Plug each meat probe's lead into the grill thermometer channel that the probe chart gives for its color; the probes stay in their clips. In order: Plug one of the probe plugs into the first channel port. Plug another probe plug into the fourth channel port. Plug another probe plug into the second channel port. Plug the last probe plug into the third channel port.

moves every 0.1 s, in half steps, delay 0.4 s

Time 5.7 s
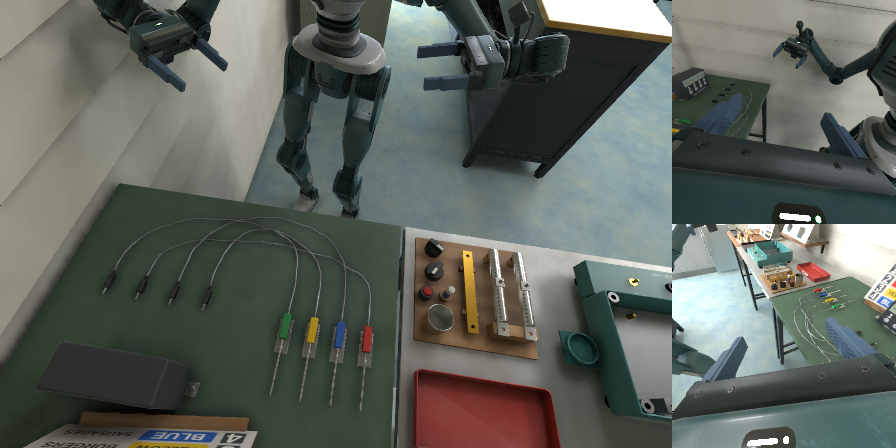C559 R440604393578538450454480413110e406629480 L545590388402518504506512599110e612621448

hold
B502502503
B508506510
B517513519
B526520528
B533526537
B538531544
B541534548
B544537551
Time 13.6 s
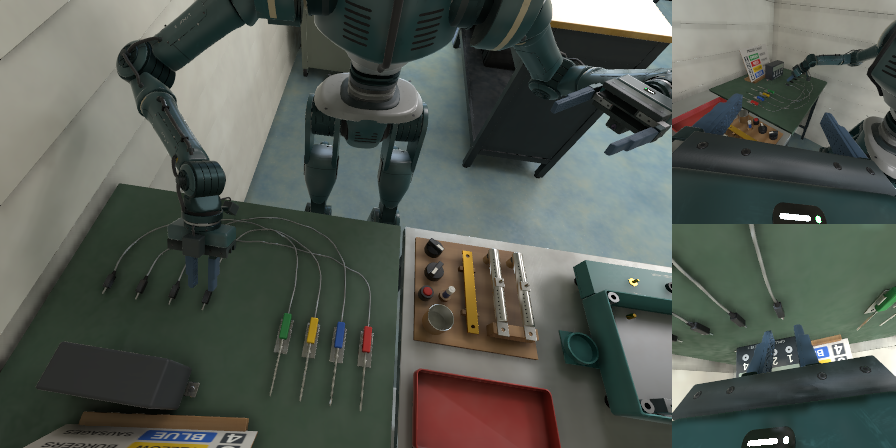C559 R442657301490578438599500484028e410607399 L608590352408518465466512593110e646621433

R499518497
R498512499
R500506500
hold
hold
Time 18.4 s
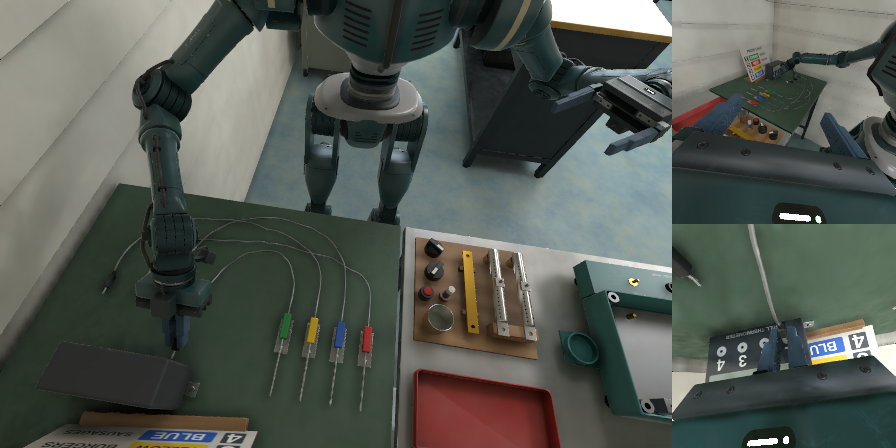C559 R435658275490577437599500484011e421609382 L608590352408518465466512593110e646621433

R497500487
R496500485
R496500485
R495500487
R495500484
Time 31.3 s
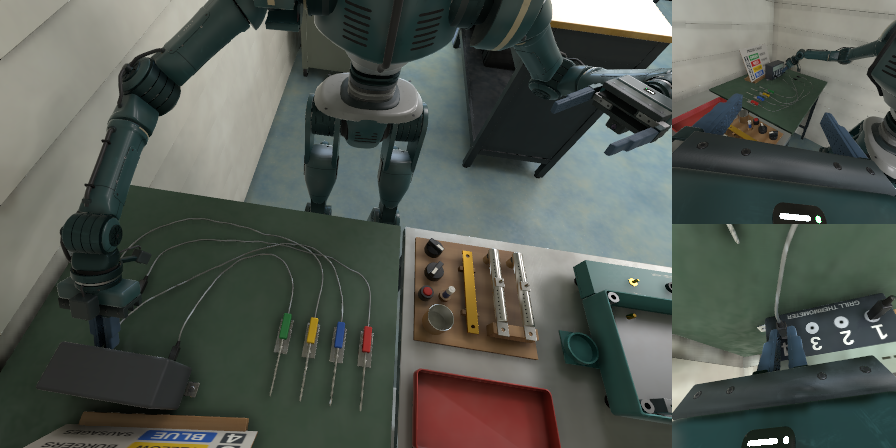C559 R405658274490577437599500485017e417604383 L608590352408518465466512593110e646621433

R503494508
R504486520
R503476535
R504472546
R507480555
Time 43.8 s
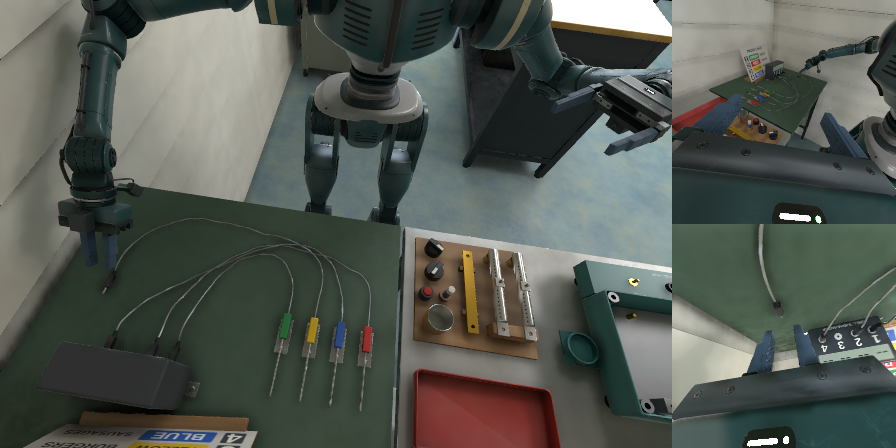C559 R391655310490575435599500484028e399587416 L608590352408518465466512593110e646621433

R497528492
R498522495
R499516497
R499510497
R499508497
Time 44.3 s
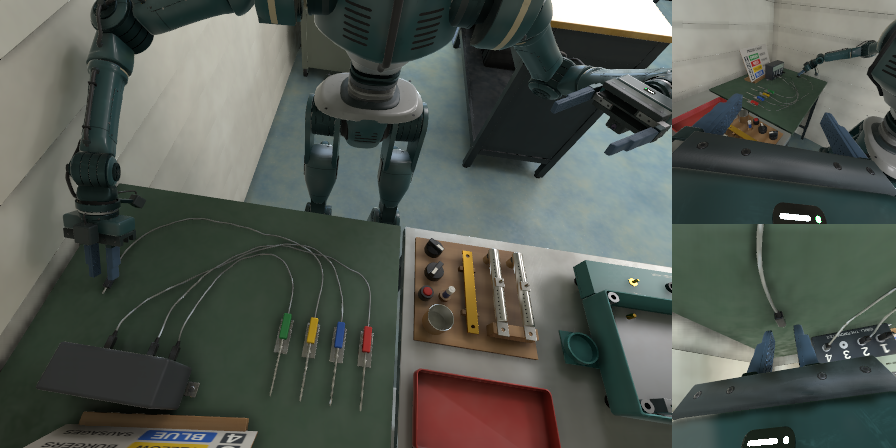C559 R391662307489575434599500484028e401593413 L608590352408518465466512593110e646621433

hold
R500500500
R499498502500500500472
R499500502
hold
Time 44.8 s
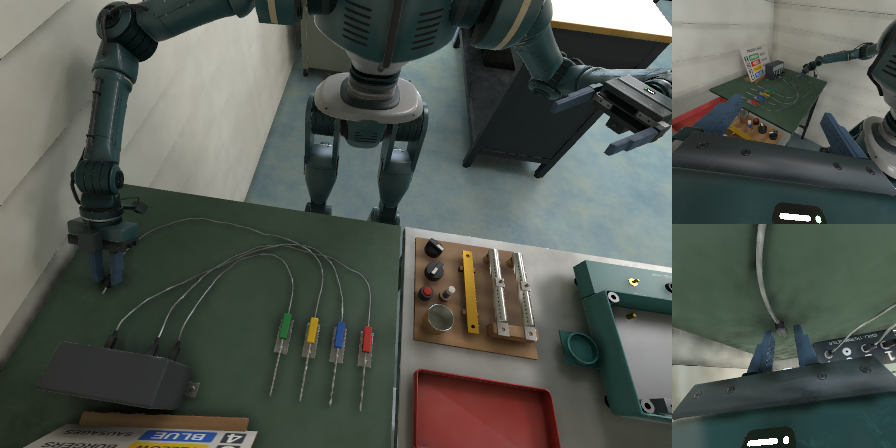C559 R390665307489575434599500484028e401595412 L608590352408518465466512593110e646621433

hold
hold
hold
hold
hold
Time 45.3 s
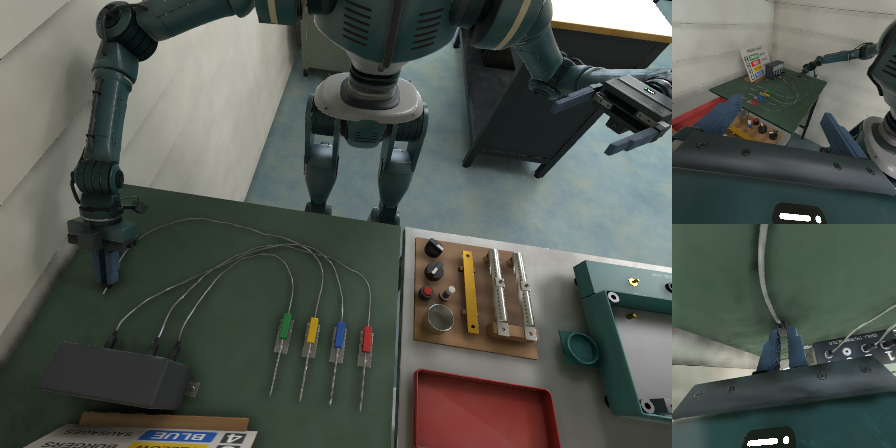C559 R390665307489575434599500484011e401595412 L608590352408518465466512593110e646621433

R501490498
R503480495
R507464490
R517456484
R535456475500498500500
R552464467e503502479
R565480463
R571492464
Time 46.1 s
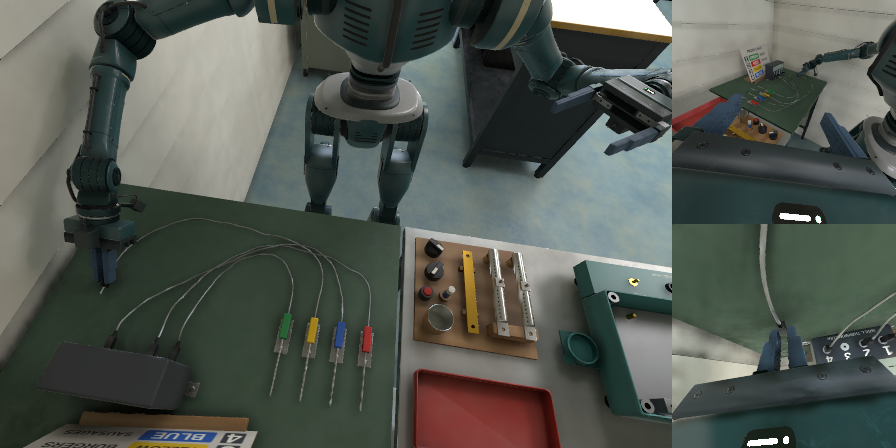C559 R391659306489575434599500484011e401593412 L608590352408518465466512593110e646621433

R572502462
R569508460
R558512459
R541514458
R520514459
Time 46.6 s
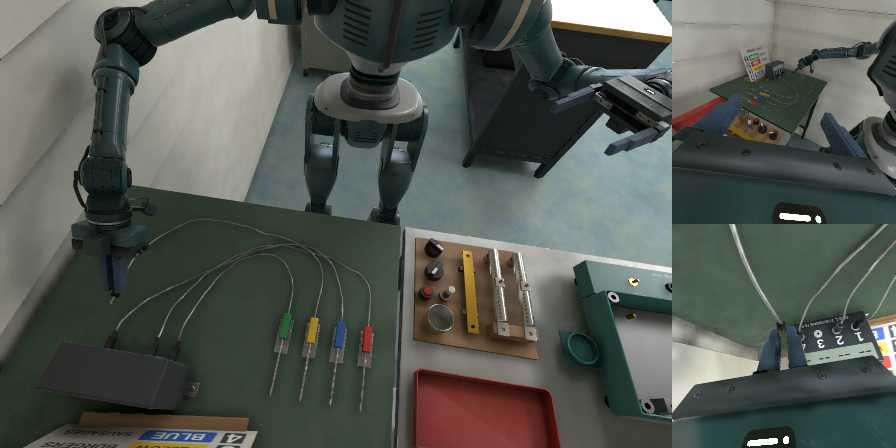C559 R405653298490575434599500485011e403596407 L608590352408518465466512593110e646621433

R503514462500498500500
R495508469
R496504476
R497500483
R499500488
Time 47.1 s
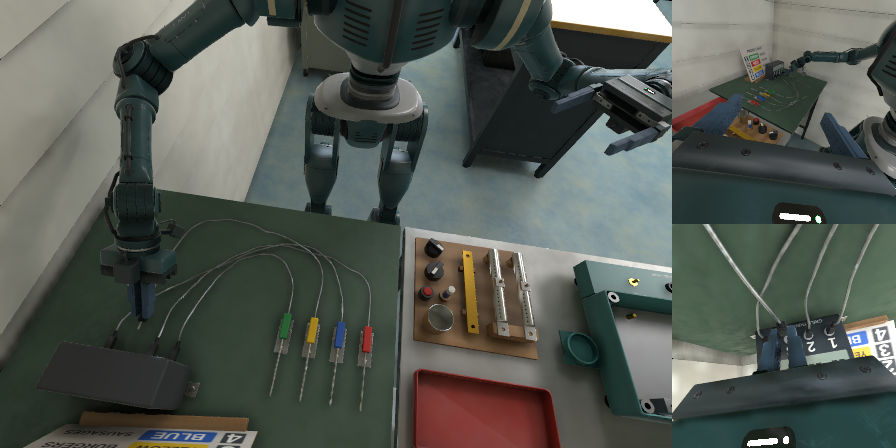C559 R418657286490575434599500485011e411606394 L608590352408518465466512593110e646621433

R499500493
R500500496
hold
hold
hold
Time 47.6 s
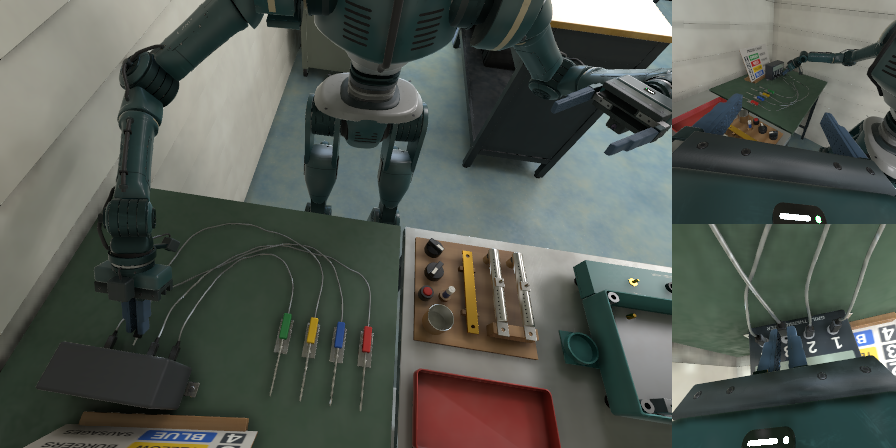C559 R417657280491575434599500486011e414607391 L608590352408518465466512593110e646621433

R496500498
R494500495
R495500491
R496500489
R496500489
R496500489
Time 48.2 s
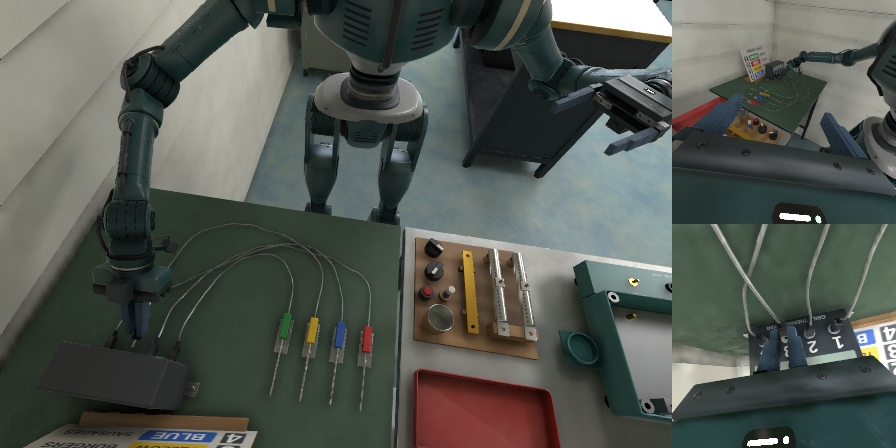C559 R416657280491575434599500486011e414607390 L608590352408518465466512593110e646621433

R497500487
R499500488
R498500490
R497500487
R496500485
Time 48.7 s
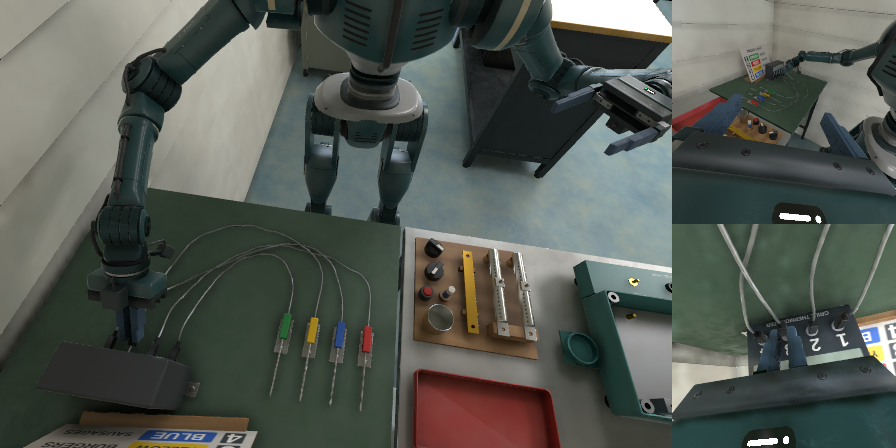C559 R415657277491575434599500486011e416607387 L608590352408518465466512593110e646621433

R496500485
R496500485
R497500483
R495500482
R494500479
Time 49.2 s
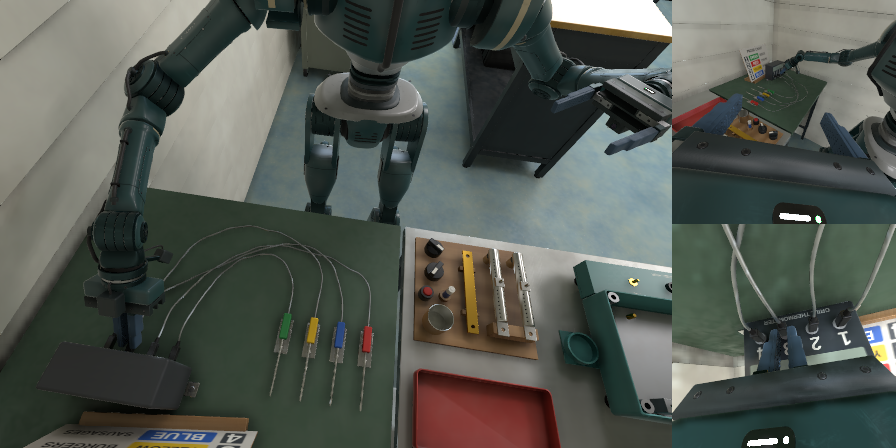C559 R415658275491575435599500486011e418607385 L608590352408518465466512593110e646621433

R495500482
R498500499497500501500
hold
hold
R499500497
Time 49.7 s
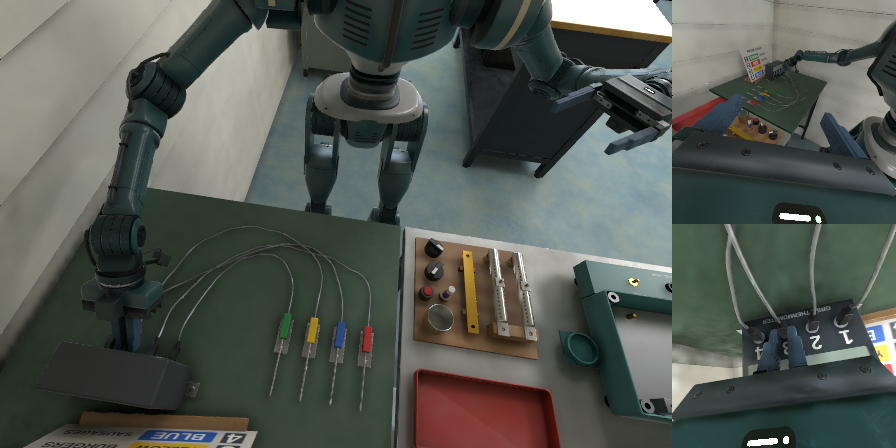C559 R415658273491576436599500486011e419607383 L608590353408518465466512593110e646621433

hold
hold
R499498502
hold
R500498504
hold
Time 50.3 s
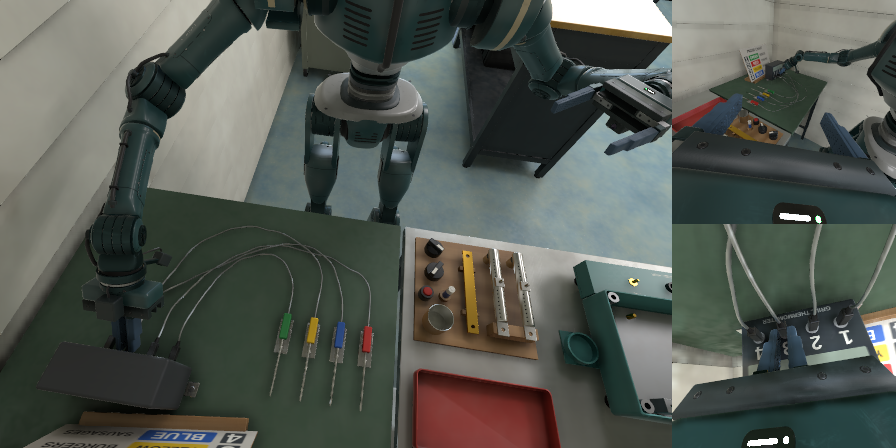C559 R415658273491575435599500486011e418607384 L608590352408518465466512593110e646621433

hold
R500498500
hold
hold
hold
R499498502500500500517
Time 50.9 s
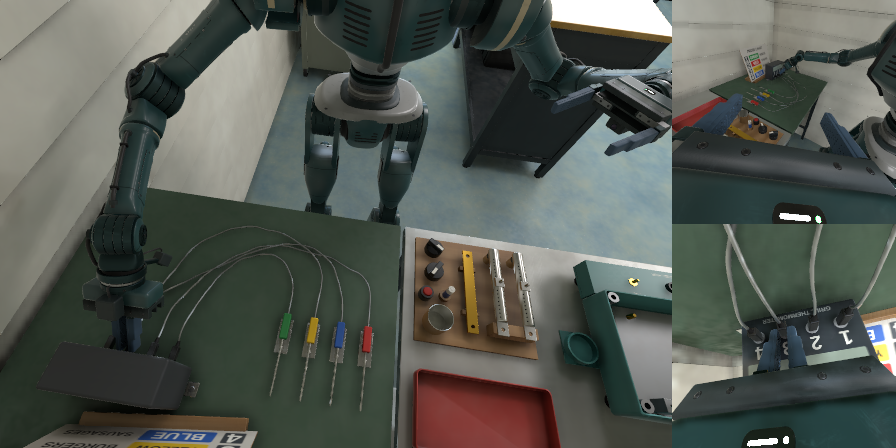C559 R415658273491575435599500486011e418607384 L608590352408518465466512593110e646621433

hold
hold
R502502501
hold
R503494508
R502484519
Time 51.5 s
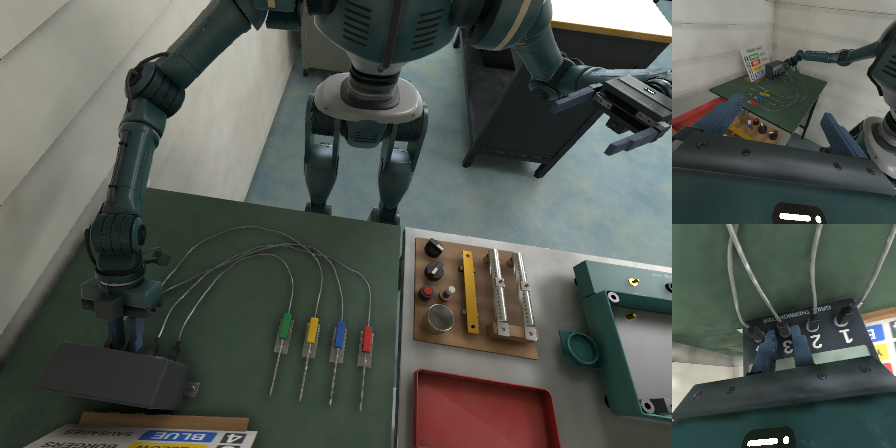C559 R415657274491575435599500486028e418607384 L608590352408518465466512593110e646621433

R501470534500502500500
R505458545500502500522
R508448553
R510442561
R510440565
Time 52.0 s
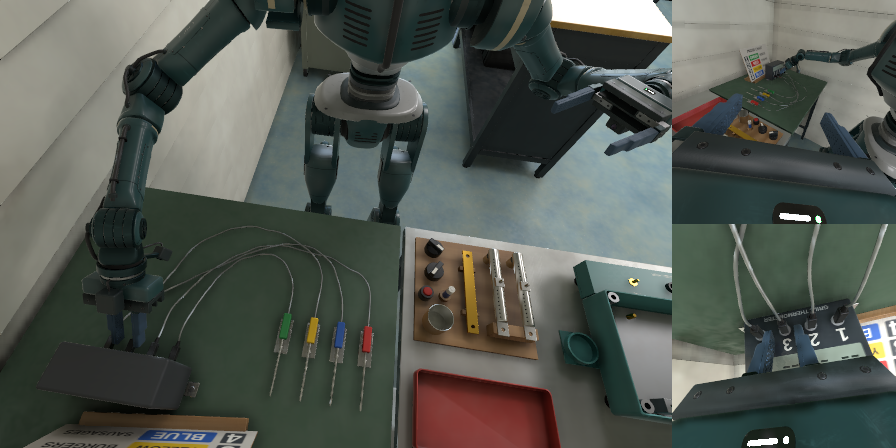C559 R416654277490575435599500486028e415606388 L608590352408518465466512593110e646621433

R509442567
R509446563
R508452555
R507464541
R505476527
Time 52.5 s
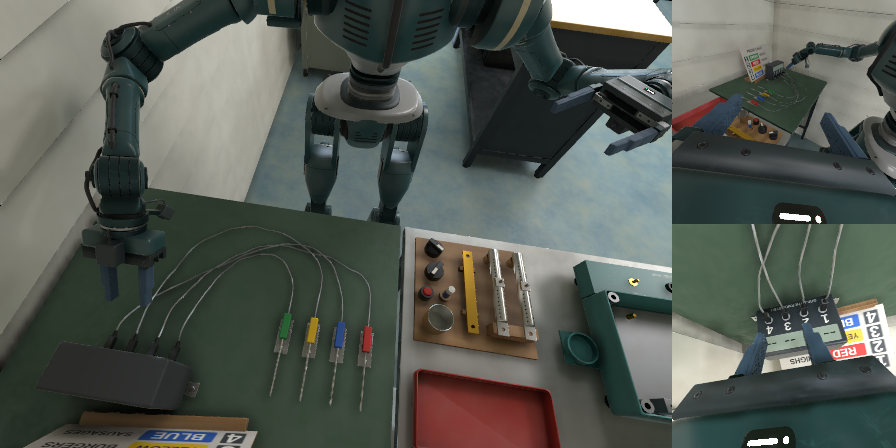C559 R418639294490575434599500485050e404597402 L608590352408518465466512593110e646621433

R504488515
hold
hold
hold
hold
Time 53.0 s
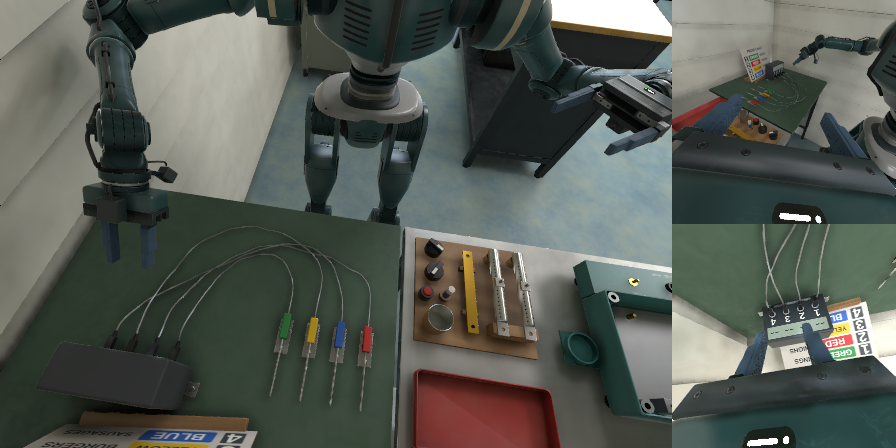C559 R420630304490575435599500485050e400589410 L608590352408518465466512593110e646621433

hold
hold
hold
hold
hold
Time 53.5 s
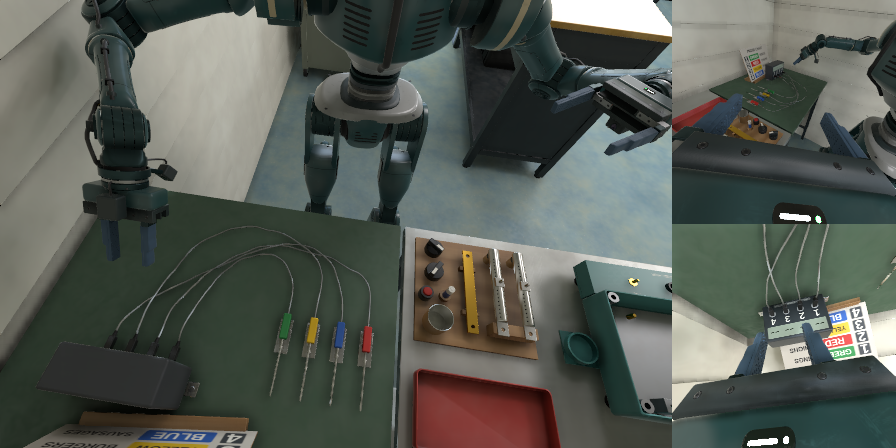C559 R420630304490575435599500485050e400589410 L608590352408518465466512593110e646621433

hold
hold
hold
hold
hold
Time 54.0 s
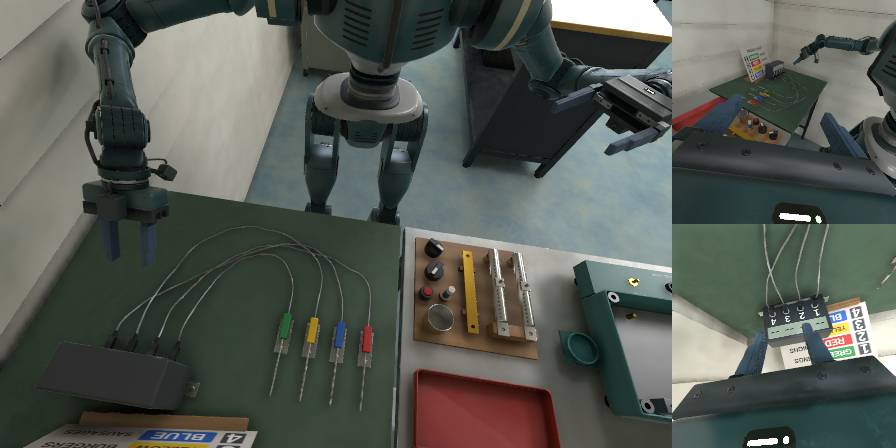C559 R420630304490575435599500485050e400589410 L608590352408518465466512593110e646621433

done
